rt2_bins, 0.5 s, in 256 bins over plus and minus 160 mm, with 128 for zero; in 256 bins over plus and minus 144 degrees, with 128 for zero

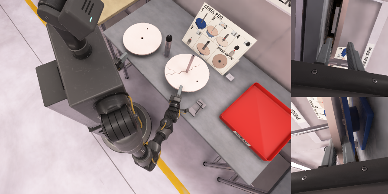R 484 -88 75, 71 71 -2, 0 -2 -100, 13. L 250 334 38, 88 47 0, 0 0 100, 30. Base. Camera 124 -399 1086, 11 33 -94, 91 -41 -3

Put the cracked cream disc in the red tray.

0 128 128 130 127 129 128 191 128 128 128 128 128 128 184 128 128 128
